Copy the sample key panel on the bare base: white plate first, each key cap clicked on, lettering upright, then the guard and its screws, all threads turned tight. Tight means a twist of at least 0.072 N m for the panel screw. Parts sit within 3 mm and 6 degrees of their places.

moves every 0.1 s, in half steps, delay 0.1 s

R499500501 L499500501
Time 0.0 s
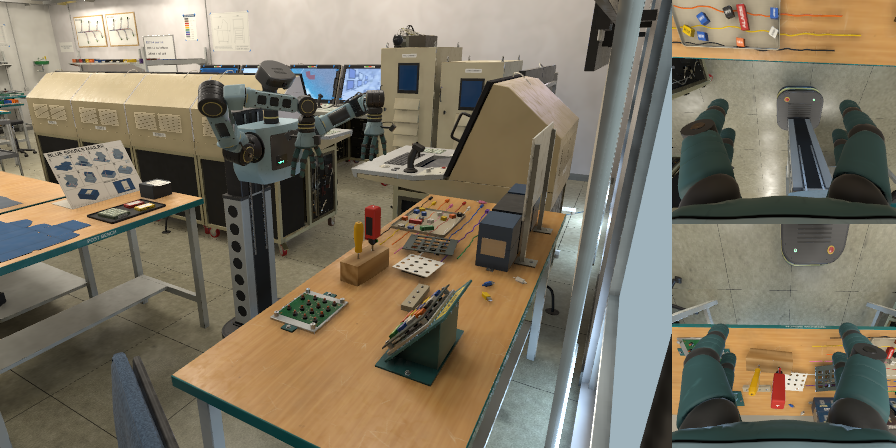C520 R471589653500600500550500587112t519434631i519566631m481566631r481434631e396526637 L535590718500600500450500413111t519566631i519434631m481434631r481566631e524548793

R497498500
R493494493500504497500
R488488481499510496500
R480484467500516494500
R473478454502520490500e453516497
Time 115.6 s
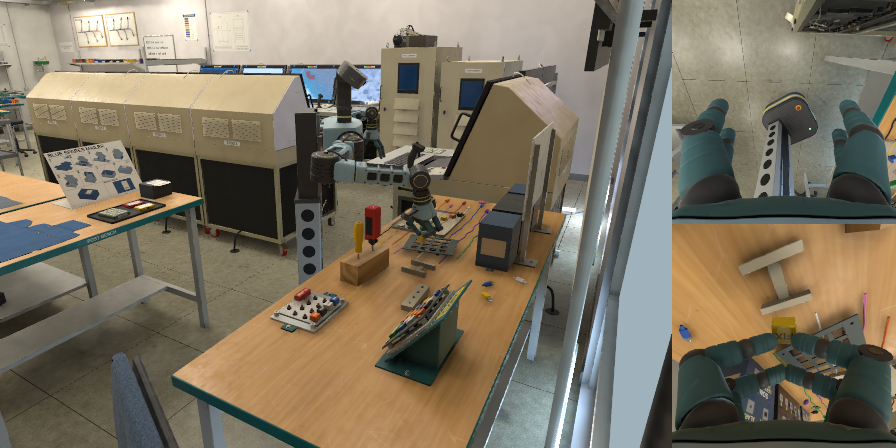C520 R570640613518598512447500585011t519487608i519514609m481507608r481496608e485580619 L542620860500600500586500450111t519566631i519434631m481434631r481566631e469585856

R405514386499550501500e449502528
R400514391499548501500e454504527
R394518397499548501500e457504527
R391520402499548501500e459500527
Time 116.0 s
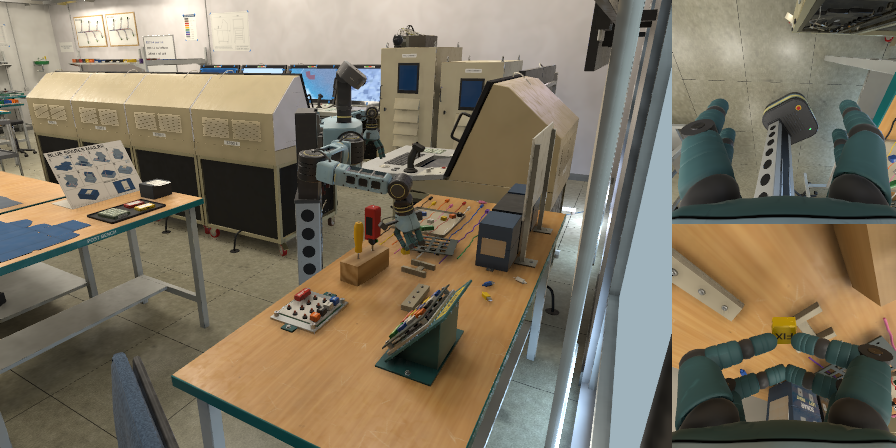C520 R553643592521598506475499597011t519487608i519514609m481507608r481496608e475580624 L542620860500600500586500450111t519566631i519434631m481434631r481566631e469585856

R385522408499546501500e465502524
R382522413499546501500e471506522
R379522419499544501500e474508522
R377524423499544501500e481508515
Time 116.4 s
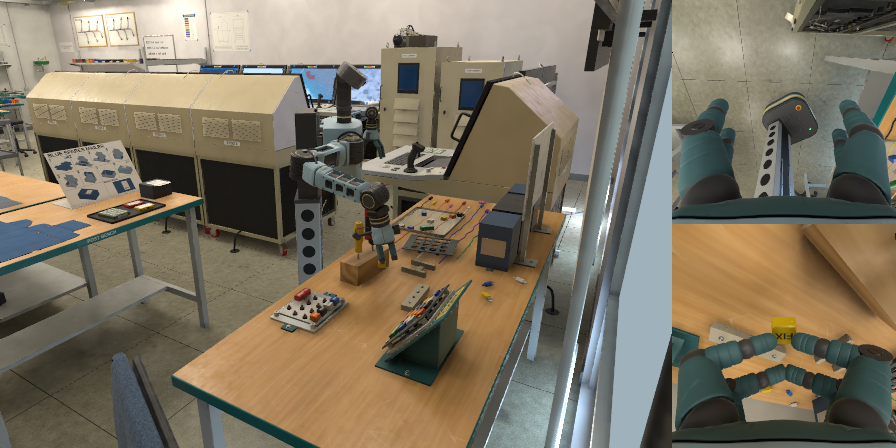C520 R533647575522598500504499600011t519487608i519514609m481507608r481496608e468580629 L542620860500600500586500450111t519566631i519434631m481434631r481566631e469585856

R374524426499544501500e484510515
R374526429497544503500e490514510
R375524433497542503500e497516503
R381524439500540503500e507516496
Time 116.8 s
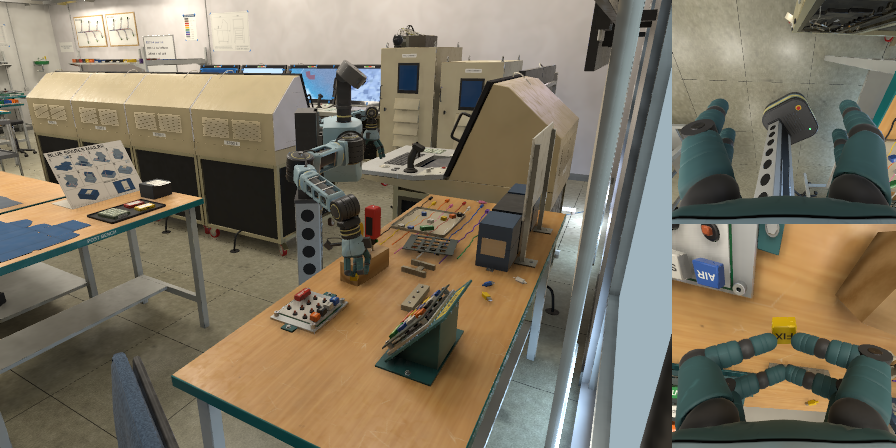C520 R511651561521598494531499595011t519487608i519514609m481507608r481496608e465583631 L542620860500600500586500450111t519566631i519434631m481434631r481566631e469585856

R403518451500532503500
R429514465499524501500
R463508480
R485502492497506503500
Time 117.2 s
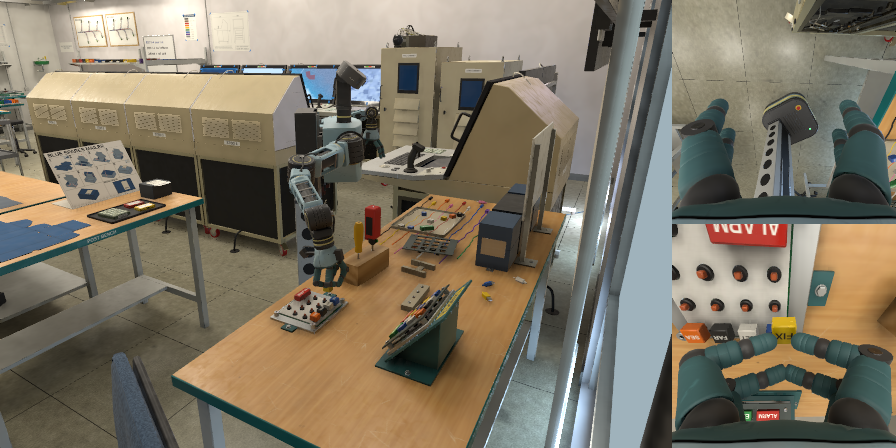C520 R492655552519598491550498586011t519487608i519514609m481507608r481496608e467585630 L542620860500600500586500450111t519566631i519434631m481434631r481566631e469585856

hold
hold
hold
hold
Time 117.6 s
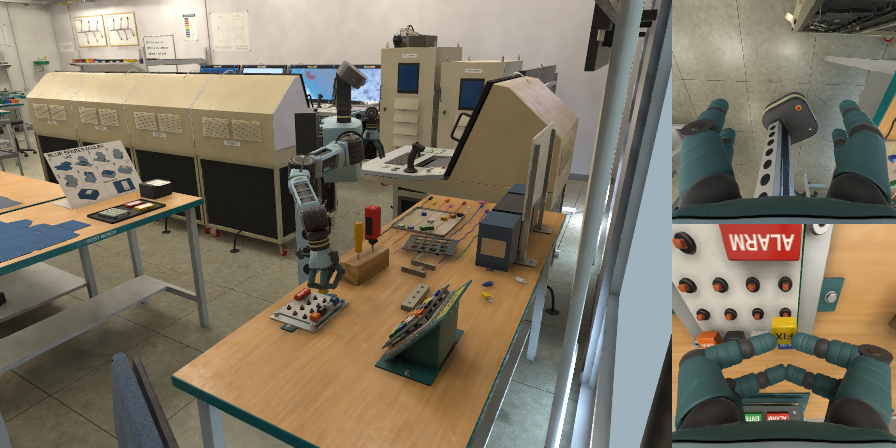C520 R490655550518598489553500585011t519487608i519514609m481507608r481496608e467585630 L542620860500600500586500450111t519566631i519434631m481434631r481566631e469585856

hold
R503498500
hold
R503498500
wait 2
R504514502t500510493i500484487m500485488r500514487
R507528502t500513490i500480482m500482483r500518482
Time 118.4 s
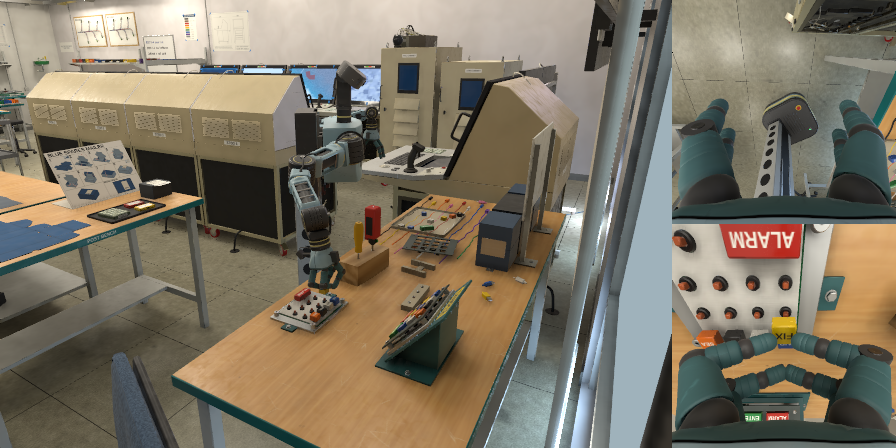C520 R490655550518598489552500585011t519487608i519514609m481507608r481496608e467585630 L542620860500600500586500450111t519566631i519434631m481434631r481566631e469585856

R506536500i500480480m500482482r500518481
R503536500
R501534501
R500532503t500514489i500480481
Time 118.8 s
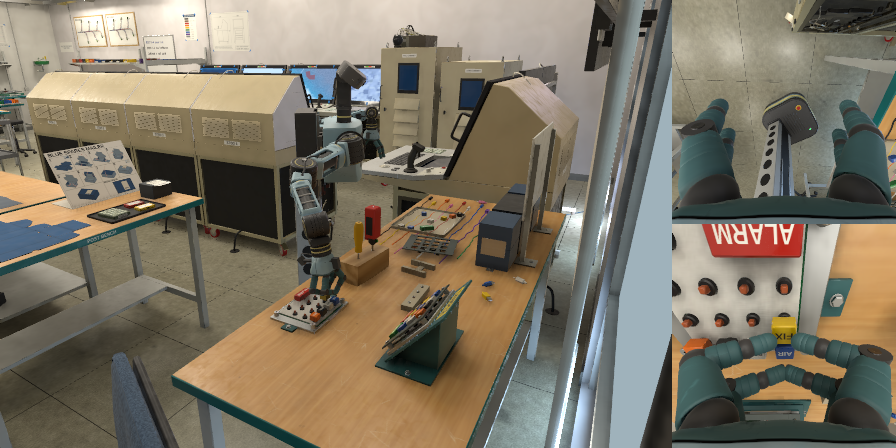C520 R491661550518598489553500585011t519486608i519514608m481506608r481496608e469588629 L542620860500600500586500450111t519566631i519434631m481434631r481566631e469585856

R500524500
R500520500i500481484
R501506499
R501492499
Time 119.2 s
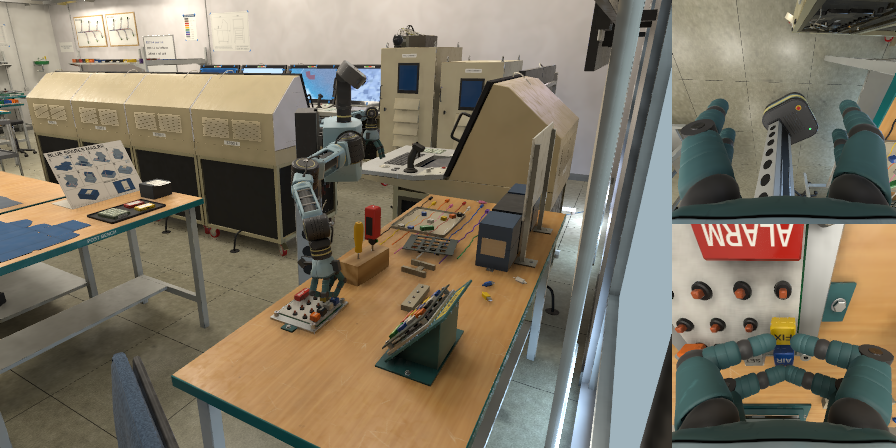C520 R491662551517598489552501585011t519486608i519513607m481506608r481496608e470589628 L542621861500600500586500450111t519566631i519434631m481434631r481566631e469585856

R501490499
hold
Ri500480482
hold
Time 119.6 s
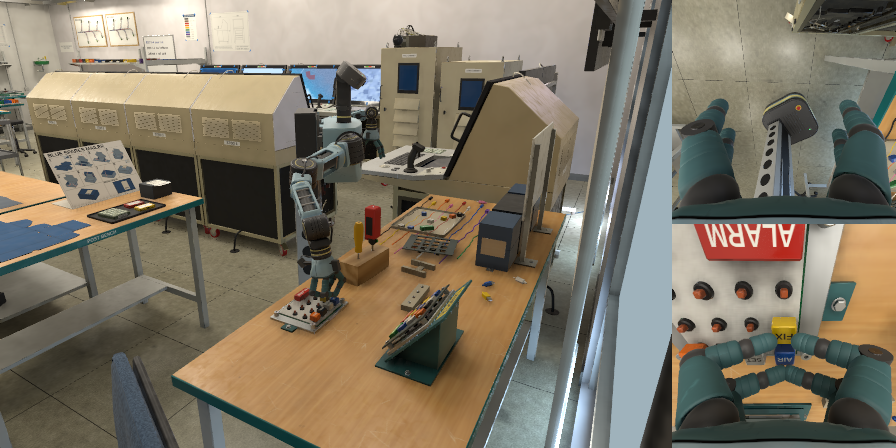C520 R491662550518598489552500585011t519487609i519514608m481506608r481496608e468588629 L542620860500600501586500450111t519566631i519434631m481434631r481566631e469585856

hold
Rt500508495i500488492m500490492r500510492
R503492500t500500501i500500501m500501500r500501500
Rt500498500i500502500m500502500r500498500
Rt500495499i500505499m500504499r500496499
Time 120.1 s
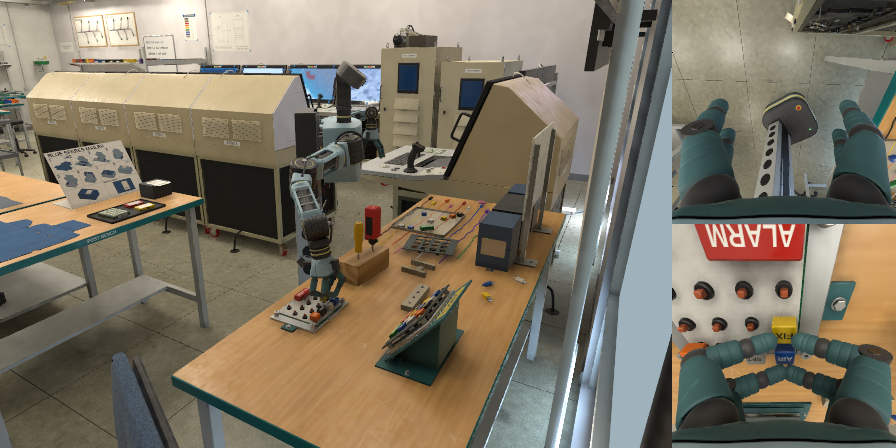C520 R491662550518598489552500585011t519487609i519514609m481508609r481496609e468588629 L542620860500600500586500450111t519566631i519434631m481434631r481566631e469585856

Rt500494499i500507499m500509499r500488499
Rt500497500i500503500m500509500r500488500
Rm500507501
Rm500504501
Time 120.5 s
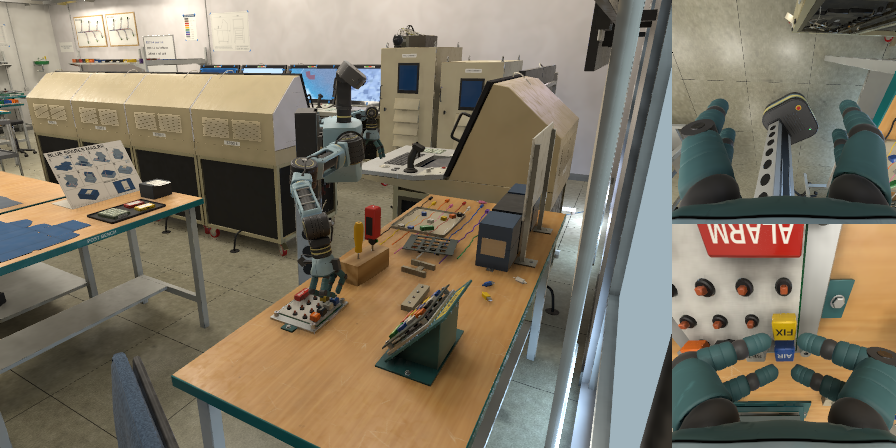C520 R491661550518598489552500585022t519481609i519519608m481516608r481485609e469587629 L542620860500600500586500450111t519566631i519434631m481434631r481566631e469585856

Rr500498500
R501498501
R501488501t500498500i500501500m500502500r500498500
R501474501
R518464511500492500500e488488508
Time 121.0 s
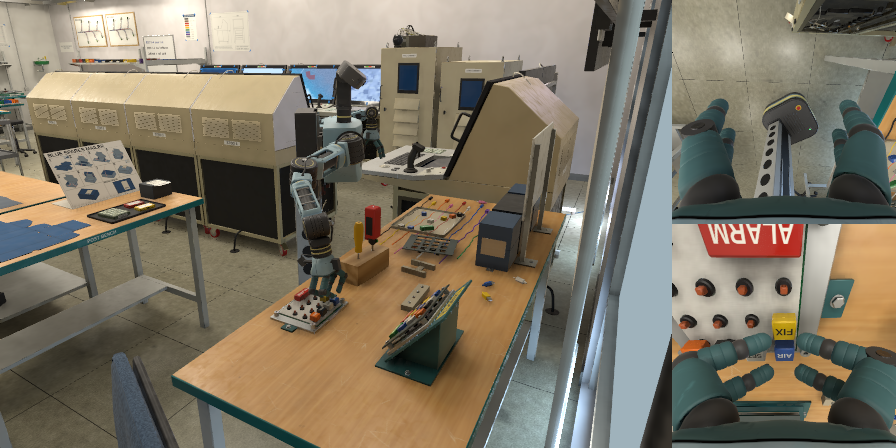C520 R491661550518598489552500585022t519481609i519519609m481519609r481482609e468587629 L542620860500600500586500450111t519566631i519434631m481434631r481566631e469585856

R549458526500476500500e487486507
R586458543500458500500e490484504
R612460557500442500500e496480501
R626464566501434499500e503484497
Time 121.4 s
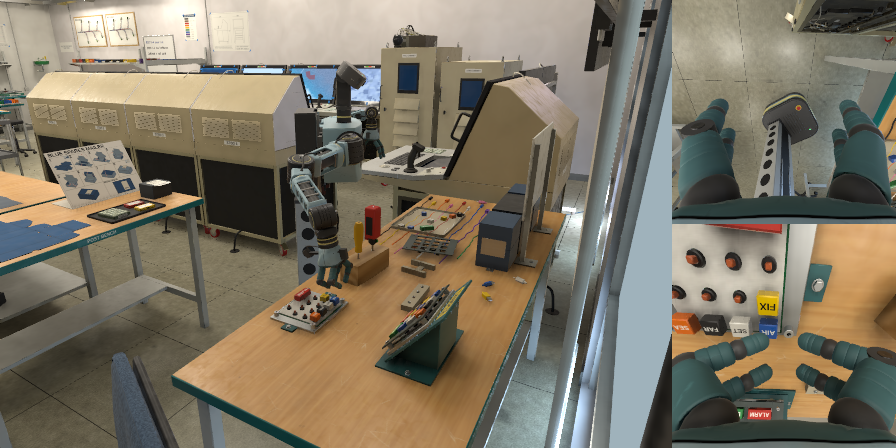C520 R501653555519598492537501593024t519480609i519520609m481520609r481480609e466583631 L542620860500600501586500450111t519566631i519434631m481434631r481566631e469585856

R632466572501430499500e513488488
R633468576501430499500e518492487
R630468581501428499500e525492480
R627470587501426499500e531494477
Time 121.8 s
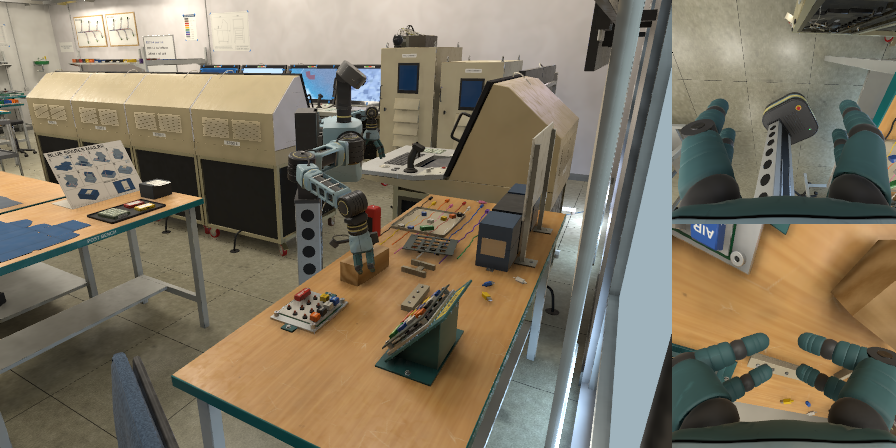C520 R521647567520598499501501600024t519480609i519520609m481520609r481480609e467581629 L542620860500600500586500450111t519566631i519434631m481434631r481566631e469585856

R622474594503424500500e536496475
R618478601501422499500e541498473
R610482608501420499500e545496472
R600486617501420499500e545500475
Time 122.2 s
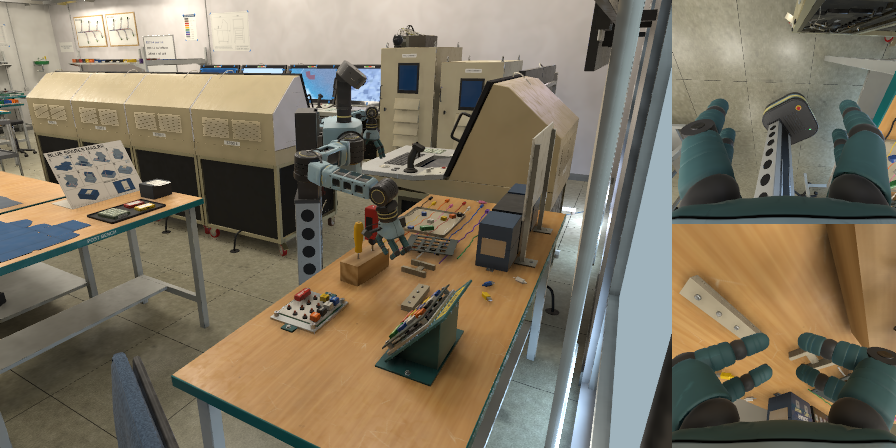C520 R543643583518598508456500590024t519480609i519520609m481520609r481480609e473580625 L542620860500600500586500450111t519566631i519434631m481434631r481566631e469585856

R591490625503420500500e548502475
R580494633503420500500e549502476
R570500640504420499500e550500478
R558504645503420497500e555500479
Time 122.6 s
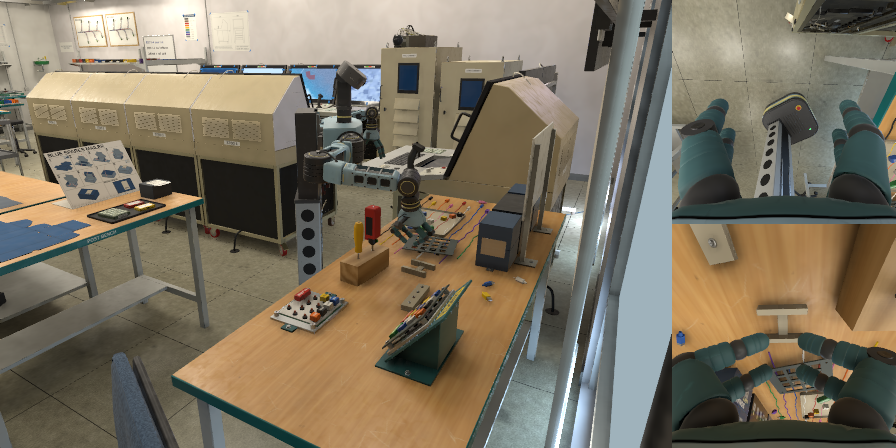C520 R560641605511598516418500557024t519480609i519520609m481520609r481480609e482580621 L542620860500600501586500450111t519566631i519434631m481434631r481566631e469585856

R548508649501422499500e556500481
R537512651501424499500e562500481
R527514652503426500500e569502483
R517518654503430500500
